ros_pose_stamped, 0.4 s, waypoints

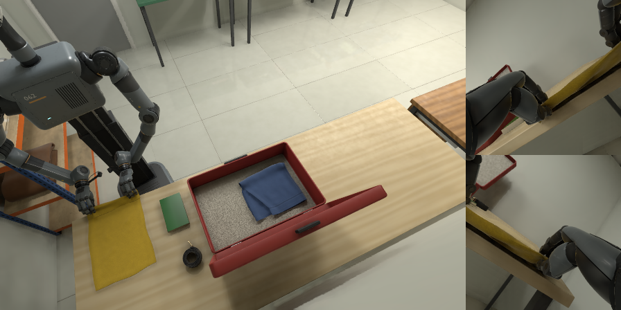R 318 -203 30, 73 -12 -68, 67 -11 74, 3, tips 17 38 122, 24 57 124, 6 59 124, -13 53 121. L 344 -9 26, 72 -11 -68, -67 11 -73, 3, tips 18 -33 124, 24 -53 125, 6 -53 125, -13 -48 121. Base. Camera 1069 229 1172, -46 26 -85, 54 84 -4
right_pose: {position: {x: 0.3181, y: -0.2028, z: 0.0297}, orientation: {x: 0.700, y: 0.591, z: 0.261, w: 0.306}}
right_gripper: {position: 0.0033}
right_thumb: {thumb_x: 0.0175, thumb_y: 0.0381, thumb_z: 0.1221}
right_index: {index_x: 0.0244, index_y: 0.0570, index_z: 0.1241}
right_middle: {middle_x: 0.0056, middle_y: 0.0588, middle_z: 0.1243}
right_ring: {ring_x: -0.0131, ring_y: 0.0527, ring_z: 0.1211}
left_pose: {position: {x: 0.3442, y: -0.0090, z: 0.0256}, orientation: {x: -0.595, y: 0.698, z: -0.302, w: 0.259}}
left_gripper: {position: 0.0031}
left_thumb: {thumb_x: 0.0183, thumb_y: -0.0334, thumb_z: 0.1236}
left_index: {index_x: 0.0240, index_y: -0.0532, index_z: 0.1255}
left_middle: {middle_x: 0.0056, middle_y: -0.0528, middle_z: 0.1247}
left_ring: {ring_x: -0.0126, ring_y: -0.0476, ring_z: 0.1208}
base: {forward: 0.0000, left: 0.0000, turn_left: 0.000}

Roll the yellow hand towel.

right_pose: {position: {x: 0.3255, y: -0.2032, z: 0.0404}, orientation: {x: 0.725, y: 0.615, z: 0.203, w: 0.235}}
right_gripper: {position: 0.0000}
right_thumb: {thumb_x: 0.0214, thumb_y: 0.0658, thumb_z: 0.1087}
right_index: {index_x: 0.0234, index_y: 0.0393, index_z: 0.1163}
right_middle: {middle_x: 0.0056, middle_y: 0.0485, middle_z: 0.1195}
right_ring: {ring_x: -0.0132, ring_y: 0.0525, ring_z: 0.1207}
left_pose: {position: {x: 0.3517, y: -0.0101, z: 0.0356}, orientation: {x: -0.616, y: 0.725, z: -0.233, w: 0.203}}
left_gripper: {position: 0.0006}
left_thumb: {thumb_x: 0.0213, thumb_y: -0.0684, thumb_z: 0.1076}
left_index: {index_x: 0.0220, index_y: -0.0311, index_z: 0.1147}
left_middle: {middle_x: 0.0056, middle_y: -0.0419, middle_z: 0.1187}
left_ring: {ring_x: -0.0121, ring_y: -0.0473, ring_z: 0.1206}
base: {forward: -0.0001, left: 0.0000, turn_left: 0.000}
